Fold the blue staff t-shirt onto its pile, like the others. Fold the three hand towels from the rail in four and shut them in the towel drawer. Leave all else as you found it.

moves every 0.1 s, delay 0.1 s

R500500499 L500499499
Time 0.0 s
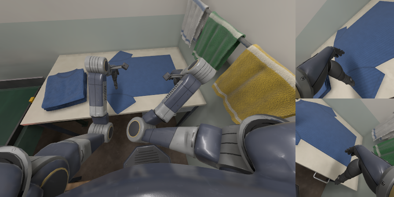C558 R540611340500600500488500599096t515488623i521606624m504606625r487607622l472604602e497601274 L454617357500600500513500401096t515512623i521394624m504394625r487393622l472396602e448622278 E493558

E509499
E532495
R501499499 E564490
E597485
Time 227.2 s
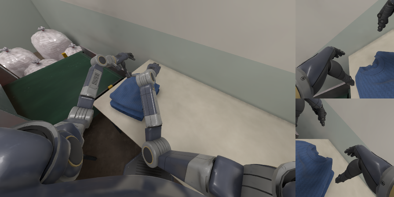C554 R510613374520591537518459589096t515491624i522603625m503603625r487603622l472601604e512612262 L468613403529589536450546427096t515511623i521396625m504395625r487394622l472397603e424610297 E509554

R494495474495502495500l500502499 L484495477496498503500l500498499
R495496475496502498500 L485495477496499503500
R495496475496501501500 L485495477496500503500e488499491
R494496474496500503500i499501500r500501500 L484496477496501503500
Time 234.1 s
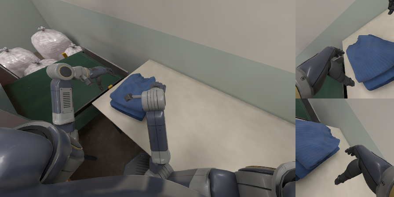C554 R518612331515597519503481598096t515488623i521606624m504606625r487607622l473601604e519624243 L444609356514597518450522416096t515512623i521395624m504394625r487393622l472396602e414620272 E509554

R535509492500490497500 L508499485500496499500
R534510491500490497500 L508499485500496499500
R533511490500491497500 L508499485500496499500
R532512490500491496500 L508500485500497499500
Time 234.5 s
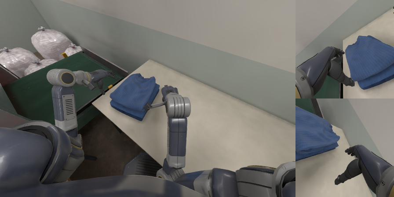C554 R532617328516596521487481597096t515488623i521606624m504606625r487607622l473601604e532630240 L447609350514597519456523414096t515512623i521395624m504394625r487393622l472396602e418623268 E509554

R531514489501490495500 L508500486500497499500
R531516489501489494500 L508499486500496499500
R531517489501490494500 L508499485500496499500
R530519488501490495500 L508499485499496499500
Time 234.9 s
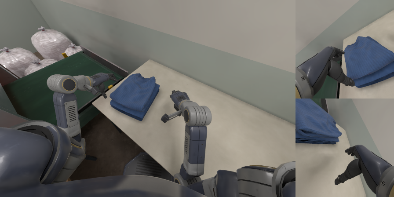C554 R545622324520595524472482594096t515488623i521606624m504606625r487607622l473601604e547634235 L450609345515597520460524411096t515512623i521395624m504394625r487393622l472396602e421626265 E509554

R529520488501490495500e578490466 L508499485499496499500
R529522487501490494500e577479462 L508500485500496499500
R527523487501490495500 L508500486500497499500
R523521487501491496500 L506499488500497499500
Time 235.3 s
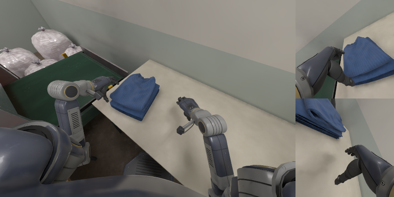C554 R559633319524592530455484588096t515488623i521606624m504606625r487607622l473601604e584627217 L453610338515597520467524409096t515512623i521395624m504394625r487393622l472396602e428629261 E509554

R517516489501493496500 L504499491
R511511493500496497500 L502500493500499499500
R506507496500498499500 L501500496500499499500
hold
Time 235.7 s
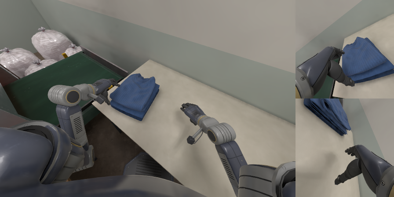C554 R566639316526591533446485583096t515488623i521606624m504606625r487607622l473601604e593620209 L455609335516596521470525408096t515512623i521395624m504394625r487393622l472396602e431631259 E509554

hold
L500500498
hold
hold
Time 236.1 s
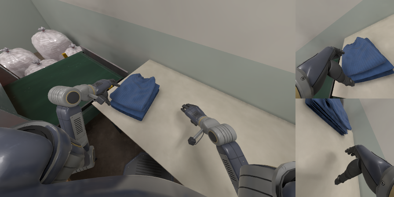C554 R566640315526591533446485583096t515488623i521606624m504606625r487607622l473601604e593619208 L456610334516596521470525408096t515512623i521395624m504394625r487393622l472396602e431631259 E509554

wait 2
L499500500
R499500500
hold
L499499499
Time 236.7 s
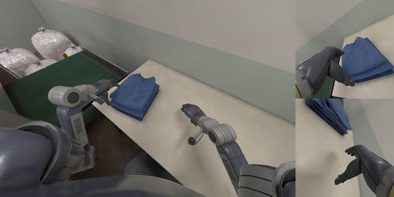C554 R566640316525591533446485583096t515488623i521606624m504606625r487607622l473601604e592620208 L455610334516596521470525408096t515512623i521395624m504394625r487393622l472396602e431631259 E509554

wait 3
L500500499
hold
Rl499504498
hold
hold
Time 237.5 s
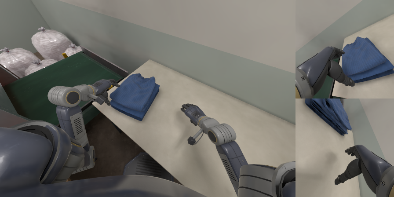C554 R566640316526591533446485583096t515488623i521606624m504606625r487607622l472603603e593620208 L455610334516596521470525408096t515512623i521395624m504394625r487393622l472396602e431631259 E509554

hold
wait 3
B500500497
B500500491
B500500486
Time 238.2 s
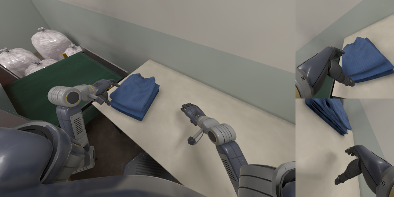C554 R566640316526591533446485583096t515488623i521606624m504606625r487607622l472605602e593620208 L455610334516596521470525408096t515512623i521395624m504394625r487393622l472396602e431631259 E509554

B500500481
B501499476
B501499471
B501499466
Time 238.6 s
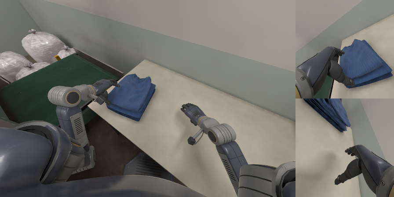C554 R566640316526591533446485583096t515488623i521606624m504606625r487607622l472605602e593620208 L455610335516596521470525408096t515512623i521395624m504394625r487393622l472396602e432631260 E509554

B500500461
B500500457
B501499452
B501499448
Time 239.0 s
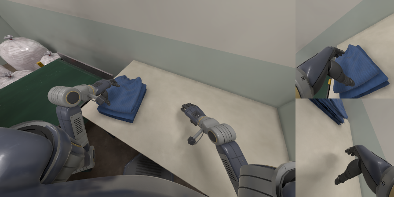C554 R566640316526591533446485583096t515488623i521606624m504606625r487607622l472605602e592620207 L455610334516596521470525408096t515512623i521395624m504394625r487393622l472396602e432631260 E509554

B501499444
B501499440
B501499437
B501499433
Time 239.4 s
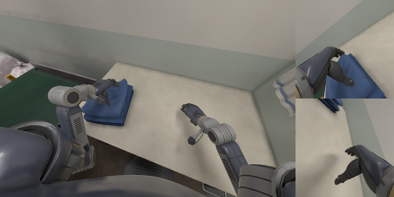C554 R566640316526591533446485583096t515488623i521606624m504606625r487607622l472605602e592620206 L455610334516597521470525408096t515512623i521395624m504394625r487393622l472396602e432631260 E509554

B501499430
B502499427
B502498425
B501498423
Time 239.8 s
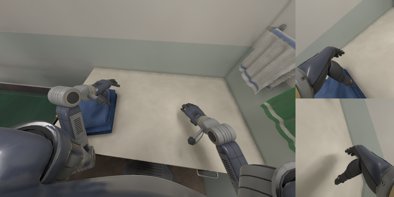C554 R566640316526591533446485583096t515488623i521606624m504606625r487607622l472605602e592620206 L455610335516596521470525408096t515512623i521395624m504394625r487393622l472396602e432631261 E509554

B501499421
B501499419
B501498418
B501498417
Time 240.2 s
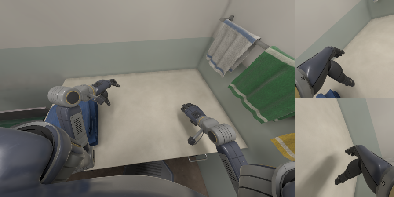C554 R566640315526591533446485583096t515488623i521606624m504606625r487607622l472605602e592620205 L455610334516596521470525408096t515512623i521395624m504394625r487393622l472396602e432631261 E509554

B502499416
B502499415
B502499416
B501498416
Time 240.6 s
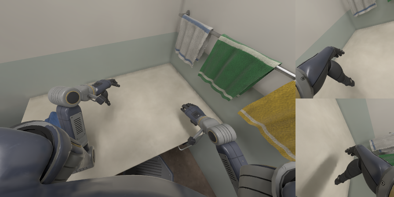C554 R566640315525591533446485583096t515488623i521606624m504606625r487607622l472605602e592620205 L455610334516597521470525408096t515512623i521395624m504394625r487393622l472396602e432631261 E509554

B501498417
B501498418
B501499419
B501499420
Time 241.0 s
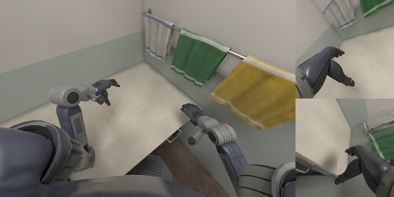C554 R566640316525591533446485583096t515488623i521606624m504606625r487607622l472605602e592620206 L455610334516597521470525408096t515512623i521395624m504394625r487393622l472396602e432631261 E509554

B502499422
B502499425
B501499428
B501498430
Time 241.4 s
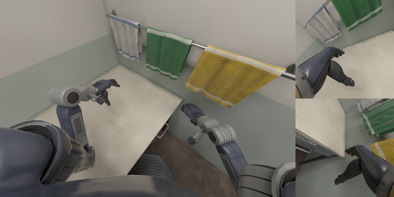C554 R566640315525591533446485583096t515488623i521606624m504606625r487607622l472605602e592620206 L455610334516597521470525408096t515512623i521395624m504394625r487393622l472396602e432631260 E509554

B501498433
B501499436
B501499440
B501499444
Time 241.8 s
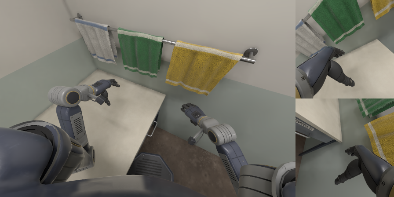C554 R566640316525591533446485583096t515488623i521606624m504606625r487607622l472605602e592620206 L455610334516597521470525408096t515512623i521395624m504394625r487393622l472396602e431631260 E509554

B501499448
B501500452
B501500457
B500499461
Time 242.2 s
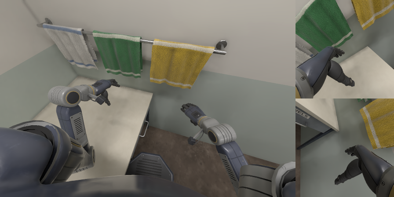C554 R566640316525591533446485583096t515488623i521606624m504606625r487607622l472605602e592620207 L455610334516597521470525408096t515512623i521395624m504394625r487393622l472396602e431631260 E509554

B500499466
B501500471
B501500476
B500499481
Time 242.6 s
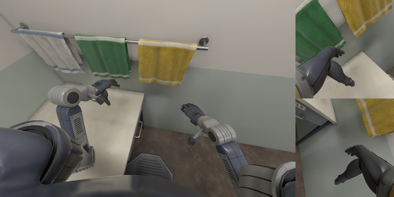C554 R566640316525591533446485583096t515488623i521606624m504606625r487607622l472605602e592620208 L455610335516596521470525408096t515512623i521395624m504394625r487393622l472396602e431631259 E509554

B500499486
B500500491
hold
hold
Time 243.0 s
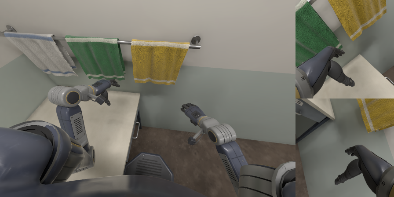C554 R566640316525591533446485583096t515488623i521606624m504606625r487607622l472605602e592620208 L455610334516597521470525408096t515512623i521395624m504394625r487393622l472396602e431631259 E509554

hold
hold
hold
hold
hold
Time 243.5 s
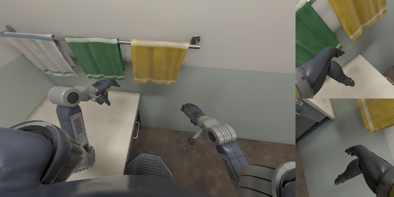C554 R566640316526591533446485583096t515488623i521606624m504606625r487607622l472605602e593620208 L455610334516596521470525408096t515512623i521395624m504394625r487393622l472396602e431631259 E509554

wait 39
R498501499500499500500
R495502498500498501500r501498500l500498501
R491504498500496502500t500505501i500497501m500498500
R487506498499494503500t500503501m500497500r500497500
R482509497499492504500t500506501i500496501m500496500r500497500l500498501
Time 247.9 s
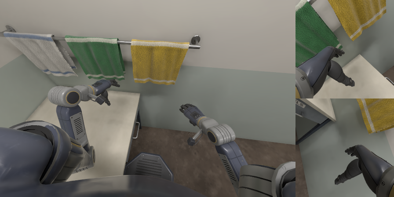C554 R563641315522591534442484580096t515491624i521604625m504605625r488605622l472603603e594619209 L455610334516596521470525408096t515512623i521395624m504394625r487393622l472396602e431631259 E509554

R478512496499491505500t500513503i500492502m500494500r500495500l500497502
R477513496498491505500t500502500i500497500m500499500
R477512496498490505500t500508501i500496501m500498500r500495500l501496502
R476512496499490506500t500497498i500500499m500496500r500498500l500499501
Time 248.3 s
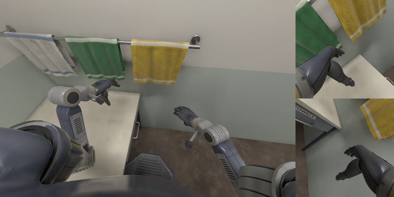C554 R554646314513593534434482573085t515499626i521598626m504600625r488600622l472600605e596618209 L455610334516596521470525408096t515512623i521395624m504394625r487393622l472396602e431631259 E509554

R476513496499490506500t500501500i500499500m500498500r500496500l500496502
R477513496498490505500t500510501i500494501m500496501r500496500
R477513496498490505500t499502499i500497499m500495500r500496500l500496502e511498514
R477512497499490506500r500496500e510497515
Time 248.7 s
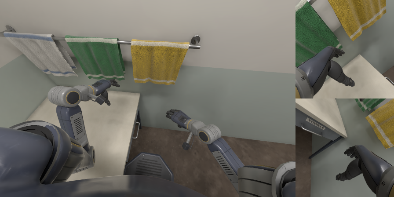C554 R542653312498595532424478562076t516505626i521594627m504596626r488595622l472595607e601617215 L455610334516596521470525408096t515512623i521395624m504394625r487393622l472396602e431631259 E509554

R477512497499490505500t500497499i501500499m500496500r500496500l501496502
R477513496499490505500t500503500i500495500m500495500r500496500
R476513496498490506500t500505500i500494500m500495500r500496500l500496501
R477512497498490506500i500495500m500495500r500496500l500497501
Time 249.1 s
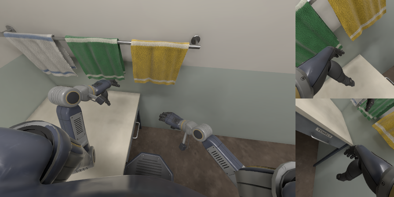C554 R531659311486595529418473550071t515504625i521590625m504590625r488590622l473591609e603617222 L455610334516596521470525408096t515512623i521395624m504394625r487393622l472396602e431631258 E509554

R477512497499490505500t500504500i500495500m500495500r500496500l500495500e495508514
R477513497499490505500t500504500i500495500m500495500r500495500l500496500e482515507
R476513496499490505500t500504500i500495500m500495500r500495500l500496500e473519503
R476512496499490505500t500504500i500496500m500495500r500495500l500497500e472517504
